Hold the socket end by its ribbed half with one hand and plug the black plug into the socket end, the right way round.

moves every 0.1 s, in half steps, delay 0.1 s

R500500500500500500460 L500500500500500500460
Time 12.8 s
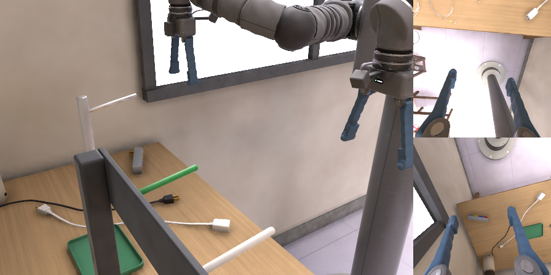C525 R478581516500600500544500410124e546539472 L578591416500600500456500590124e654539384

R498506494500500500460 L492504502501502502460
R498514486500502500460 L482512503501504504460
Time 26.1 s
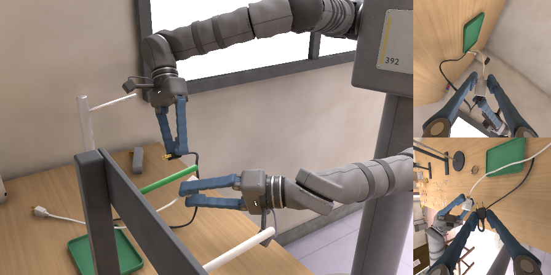C525 R478603440515580442440554559020e548529472 L483613416404517524475410463024e623597431

R498500501501500502500
hold
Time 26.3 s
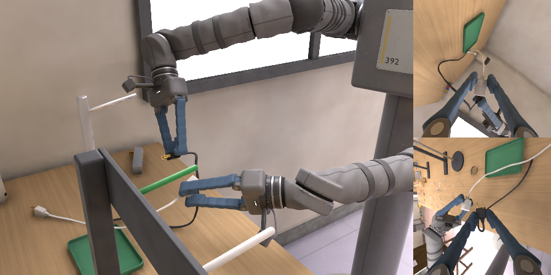C525 R478604440515581443439553559020e549529472 L483613416404517524475410463024e623597431

hold
R500500500
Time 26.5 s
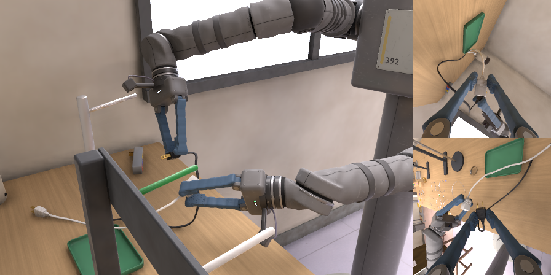C525 R478604440514581443439553559020e549529471 L483613416404517524475410463024e623597431

hold
R502502499498500499500
R502502499494500495500 L500500500498500501500
R504504501488498489500 L498500501496500501500
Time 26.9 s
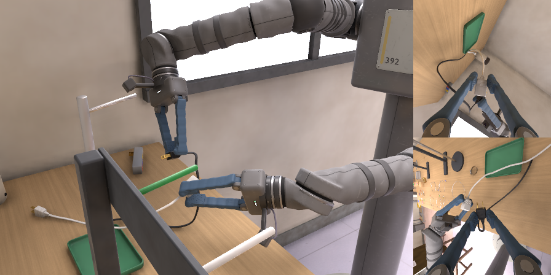C525 R478604440514581442439553559020e549529471 L483613416404517524475410463024e623597431

R507504502480498481500 L498498499494500502500
R509506502474496474500 L496498499495500504500
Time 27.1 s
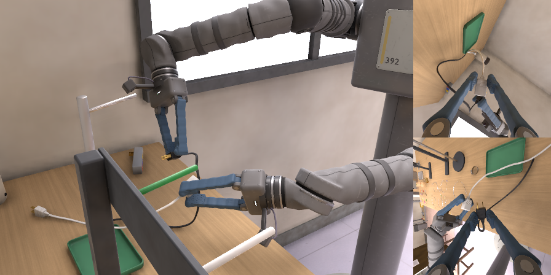C525 R478604440516579441440556557020e548529472 L483613416404517524475410464024e623597431

R511506501470496469500 L498498499493502504500
R513506500468496468500 L498500501493502504500
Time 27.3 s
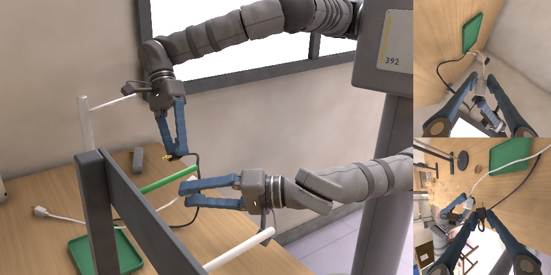C525 R479604440522573435444564553020e543530475 L483613416404517523476409466024e623597431

R513504502467496466500 L498498501493502504500
R511504503465494466500 L496498501493502504500
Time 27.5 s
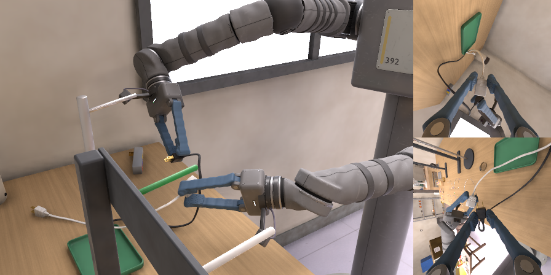C525 R480605440530565430450573546020e538531479 L483613415404516524477408468024e622597432

R511504503467494466500 L496498501491502505500
R511504503467494466500 L496498499490500503500
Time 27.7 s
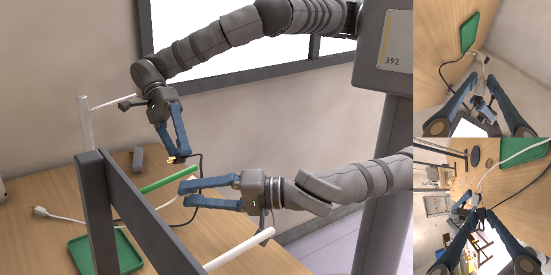C525 R481605441537554424457582538020e532533484 L482613416404515524478407470024e622597432

R513502502469494465500e452562551 L498498499490500503500
R516502497473494466500e466566539 L498498501493500504500
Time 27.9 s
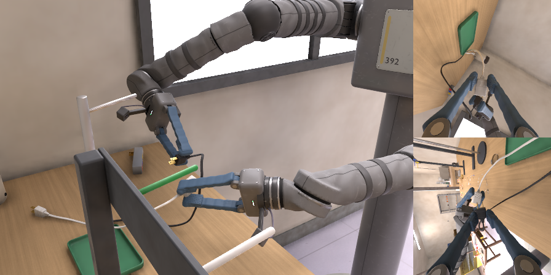C525 R482606441544539420467591526020e525540491 L482613416404515524479406473024e621596432

R522502489479496464500 L498500501495502504500
R535502477489498462500 L498500501
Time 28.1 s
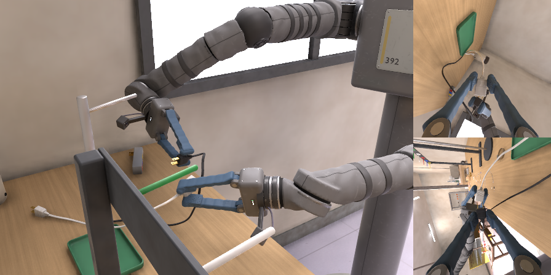C525 R483606441548531418474594520020e524543493 L482613416404515523479405475024e621596432

R546502466500502458500 L498500501498500501500
R556502457509502458500
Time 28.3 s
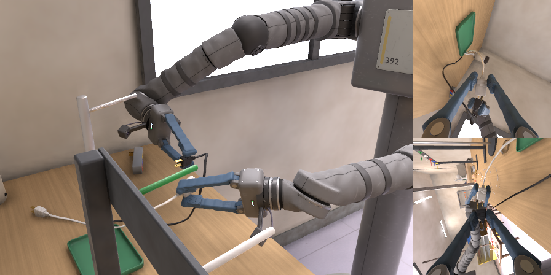C525 R487606439553520417487598516020e523548494 L482613416404514524480405476024e621596433

R557500454514502461500
R551500460513500465500
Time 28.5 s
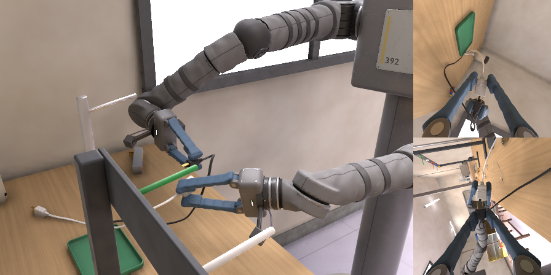C525 R492606435554516417500598519020e526549490 L481613416404514523480405477024e621596433

R539500470509498474500
R524500481506498484500
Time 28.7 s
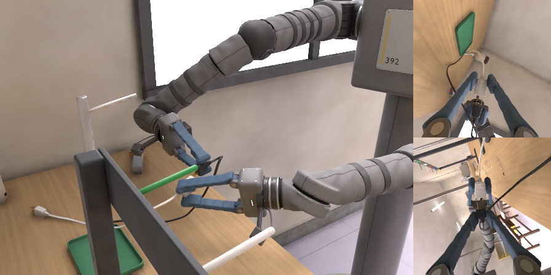C525 R496606431555513418510597522020e528549488 L481613416404514523480405477024e621596433

hold
hold
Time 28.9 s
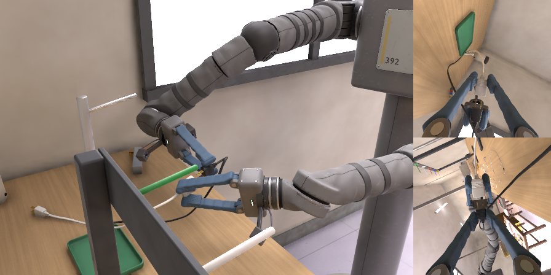C525 R498606430556512418513596524020e528549487 L481613416404514523480405477024e621596433

hold
hold
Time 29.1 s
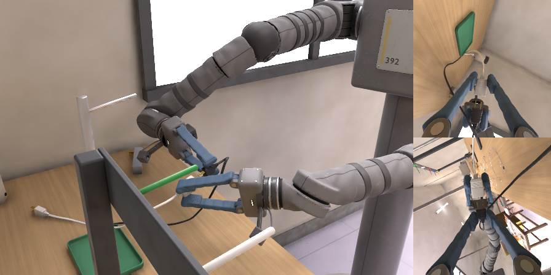C525 R498606430557512418514596524020e528549487 L481613416404514523480405477024e621596433

R499502498499502498500
R499502496
R496502495497502497500
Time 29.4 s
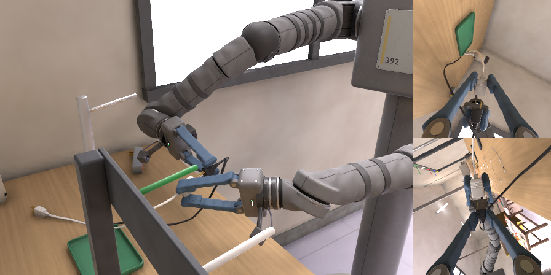C525 R498607429556512418515596524020e528550487 L481613416404514523480405477024e621596433

R496502493497502497500
R493502492497502497500
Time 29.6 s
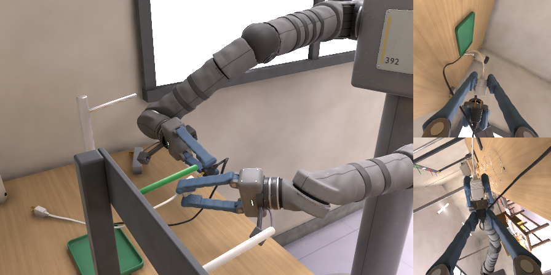C525 R498607429556511418516596523020e528550487 L482613416404514523480405477024e621596433

R491502492
R489502491499502498500
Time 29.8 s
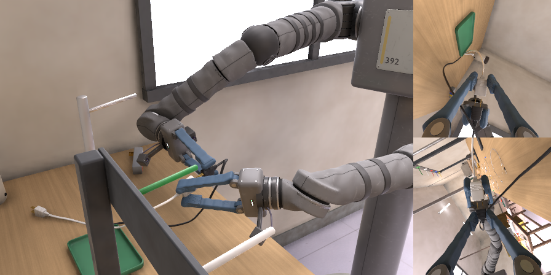C525 R497607428556509418517596522020e528552488 L481613416404514523480405477024e621596433

R489506491
R486506489
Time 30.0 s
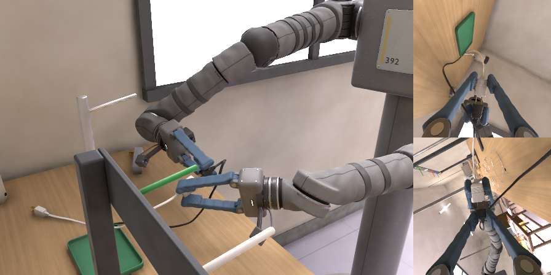C525 R496607427556509417518596522020e528554488 L481613416404514523480405477024e621596433

R484506488
R482506487
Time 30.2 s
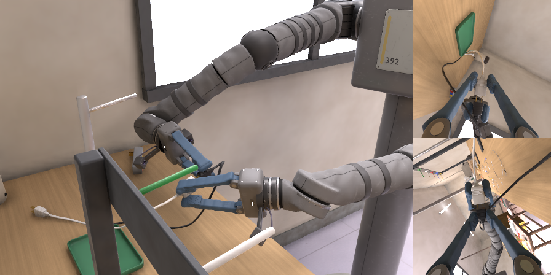C525 R495608427556509417517596522020e528555488 L481613415404514523480405477024e621596433

R479508485 L501498502
R478508483
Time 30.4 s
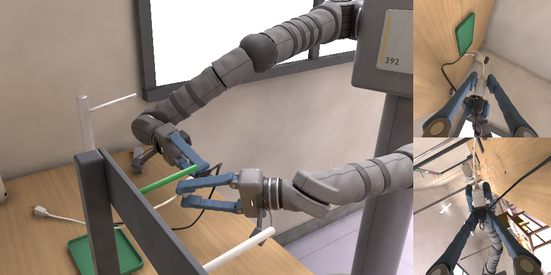C525 R494608426556509418518596522020e527557490 L481613415404514523480405477024e621596433

R477508484
R478506483
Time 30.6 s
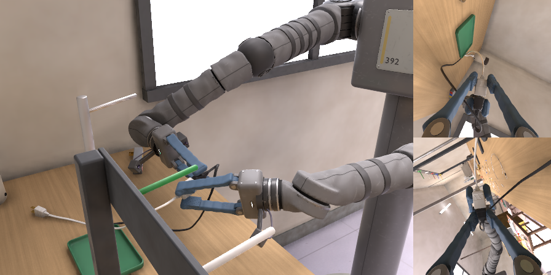C525 R492609424556509418517596522020e526560491 L481613415404515522480405477024e621595433

R481506485e494530516
Re502522506
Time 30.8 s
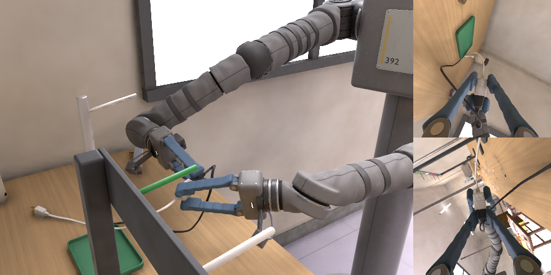C525 R491609424556509418518596523020e525562493 L481614414403515521480405476025e621595432

R496502493
R508498500 L503492518501506502500
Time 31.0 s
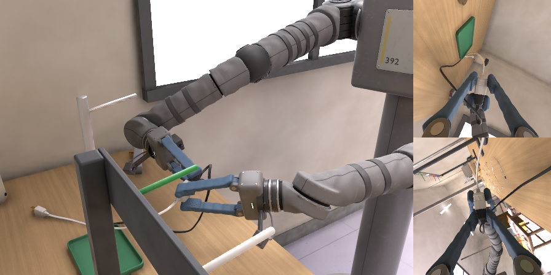C525 R490609423556509418518596523020e525565495 L481614413403515521480405476025e621595432

R519496507
R523492508
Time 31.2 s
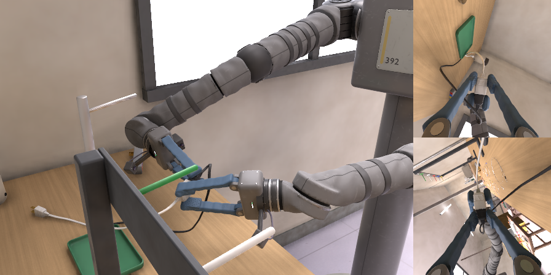C525 R490609424555509417518596522020e527563492 L481613415404515523480405477025e621596432

R523492508
R516496506
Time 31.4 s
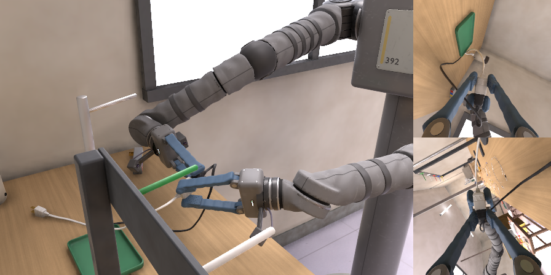C525 R492609425554509417518596522020e528562490 L482613416404514524480405477025e621596433

R512498505
hold
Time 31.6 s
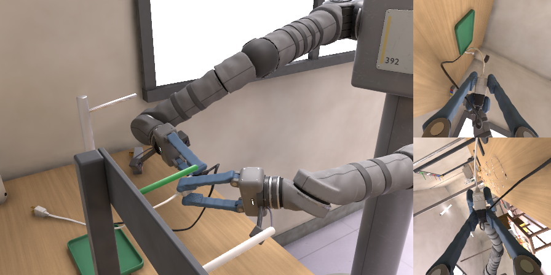C525 R493608425554509417518596522020e529560489 L482612417404514525480405477025e621596433

hold
hold
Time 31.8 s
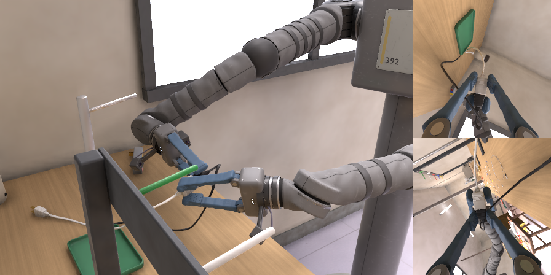C525 R493608425555509417518596522020e529560488 L482612417404514525480405477025e621596433

R502502499
R497504497
R491506492
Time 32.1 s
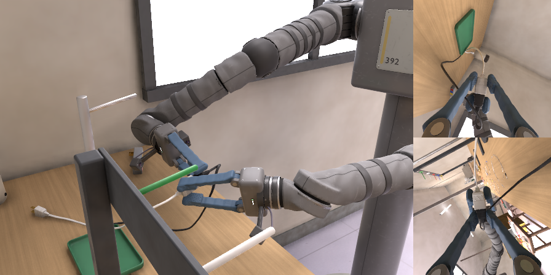C525 R493608425555509417518596522020e529560488 L482612417404514525480405477025e621596433

R484506488
R482506487
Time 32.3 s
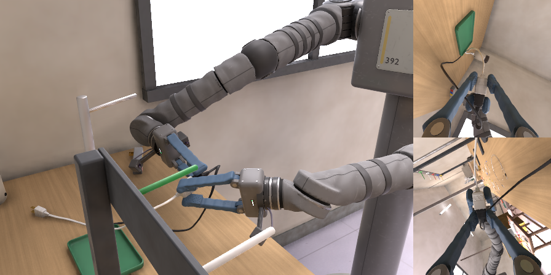C525 R493609425556509417518596522020e528561490 L482613416404514524480405477025e621596433

R480506489
hold
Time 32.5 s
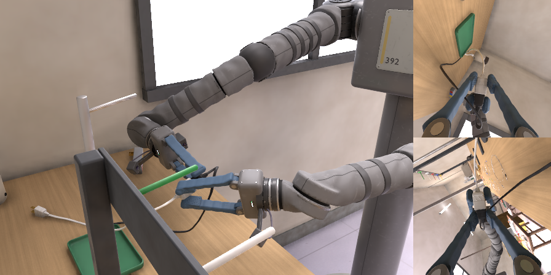C525 R492609424556509418518596522020e527564492 L481613415404514523480405477025e620595433

hold
R500500500
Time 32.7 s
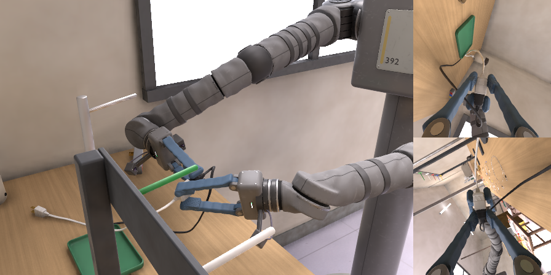C525 R491609423557509418518596522020e526565494 L481613414404515522480405477025e620595433

R509498504
R514496504e519486472
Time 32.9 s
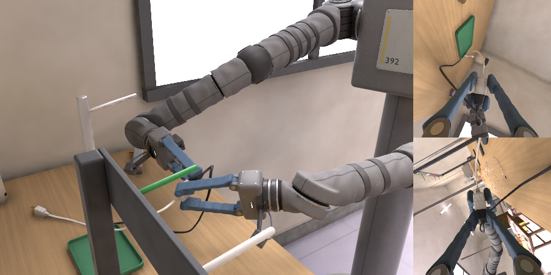C525 R490609424556509417518596522020e527564492 L481613414404515522480405477025e620595433

R514494504
R511496503
